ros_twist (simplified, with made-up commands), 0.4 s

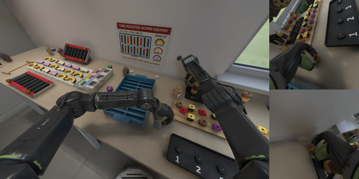R 678 -415 34, -1 0 -100, 32 -95 0, 31, tips 15 24 124, 24 70 125, 6 70 125, -10 40 66, -21 39 60. L 358 -152 23, -1 0 -100, -15 99 0, 27, tips 15 -25 124, 24 -68 125, 6 -68 126, -10 -40 66, -21 -39 60. Base. Head 0 44. Camera 107 -2 512, 72 0 -70, 0 -100 0

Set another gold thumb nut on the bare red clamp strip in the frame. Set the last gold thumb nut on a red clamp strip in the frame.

right_twist: {linear: {x: -0.001, y: -0.002, z: -0.036}, angular: {x: -0.02, y: 0.00, z: -0.04}}
right_gripper: {position: 0.015}
right_thumb: {thumb_x: 0.000, thumb_y: 0.015, thumb_z: 0.000}
right_index: {index_x: 0.000, index_y: -0.018, index_z: 0.000}
right_middle: {middle_x: 0.000, middle_y: -0.013, middle_z: 0.000}
right_ring: {ring_x: 0.000, ring_y: 0.000, ring_z: 0.000}
right_little: {little_x: 0.000, little_y: 0.000, little_z: 0.000}
left_twist: {linear: {x: -0.001, y: 0.000, z: -0.009}, angular: {x: 0.00, y: 0.00, z: 0.00}}
left_gripper: {position: 0.006}
left_thumb: {thumb_x: 0.001, thumb_y: -0.011, thumb_z: 0.000}
left_index: {index_x: 0.000, index_y: 0.014, index_z: 0.000}
left_middle: {middle_x: 0.000, middle_y: 0.015, middle_z: 0.000}
left_ring: {ring_x: 0.000, ring_y: 0.000, ring_z: 0.000}
left_little: {little_x: 0.000, little_y: 0.000, little_z: 0.000}
cmd_vel: {linear: {x: 0.000, y: 0.000}, angular: {z: 0.000}}
head: {pan: 0.00, tilt: 0.00}
